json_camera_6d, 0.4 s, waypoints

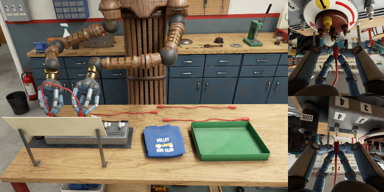R -504 78 1097, 13 92 -37, 76 -33 -55, 21, tips 0 -25 179, 26 0 179, 7 15 181, -10 -8 178. L -318 72 1037, -16 89 -43, 82 36 44, 19, tips 0 26 179, 29 2 181, 7 -13 176, -12 7 176. Base. Camera 787, -3 -86 -51
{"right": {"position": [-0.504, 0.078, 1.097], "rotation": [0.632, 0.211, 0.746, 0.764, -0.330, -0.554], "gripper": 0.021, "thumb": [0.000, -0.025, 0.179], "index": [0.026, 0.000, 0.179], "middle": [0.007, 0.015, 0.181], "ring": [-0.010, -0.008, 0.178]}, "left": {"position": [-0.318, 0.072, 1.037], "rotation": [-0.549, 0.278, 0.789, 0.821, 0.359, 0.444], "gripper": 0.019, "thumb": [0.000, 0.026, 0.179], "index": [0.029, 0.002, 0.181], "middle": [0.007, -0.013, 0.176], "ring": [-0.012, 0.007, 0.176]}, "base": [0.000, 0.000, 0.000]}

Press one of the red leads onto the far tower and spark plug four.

{"right": {"position": [-0.503, 0.079, 1.097], "rotation": [0.632, 0.211, 0.746, 0.764, -0.330, -0.554], "gripper": 0.006, "thumb": [0.000, -0.026, 0.179], "index": [0.025, 0.000, 0.179], "middle": [-0.001, -0.003, 0.171], "ring": [0.001, 0.002, 0.172]}, "left": {"position": [-0.316, 0.073, 1.036], "rotation": [-0.548, 0.278, 0.789, 0.821, 0.359, 0.444], "gripper": 0.004, "thumb": [0.000, 0.026, 0.178], "index": [0.029, 0.002, 0.181], "middle": [-0.002, 0.001, 0.168], "ring": [0.002, -0.002, 0.167]}, "base": [0.000, 0.000, 0.000]}
